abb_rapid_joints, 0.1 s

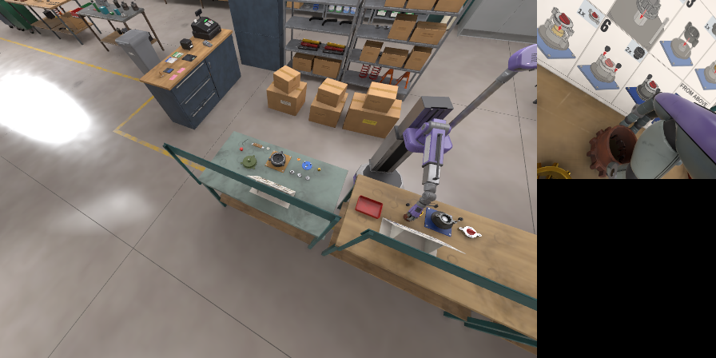R joints 10 80 135 -14 -45 23, 753 -142 52, 0 0 -100, 90 -44 0, 46, tips 14 14 122, 24 75 123, 6 75 123, -8 29 64, -17 31 56. Torso joints 711. Base. Camera 1362 -1116 1626, -45 -16 -88, -17 98 -9
MoveAbsJ [10.2,80.0,134.5,-13.6,-45.1,22.7], vmax, fine, tool0;
g_MoveTo 46.1;
Set_thumb [14.3,14.0,122.3];
Set_index [24.2,75.3,122.9];
Set_middle [5.5,74.9,123.1];
Set_ring [-7.7,28.8,64.4];
Set_little [-16.6,31.1,56.4];
Set_torso [710.6];
Set_base [0.0,0.0,0.0];

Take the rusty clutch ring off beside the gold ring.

MoveAbsJ [10.1,79.4,135.1,-14.1,-44.5,23.3], vmax, fine, tool0;
g_MoveTo 31.6;
Set_thumb [14.3,27.0,120.3];
Set_index [23.2,69.3,121.9];
Set_middle [6.5,66.9,121.1];
Set_ring [-7.9,29.3,62.8];
Set_little [-15.9,31.2,57.5];
Set_base [0.0,-0.1,0.0];
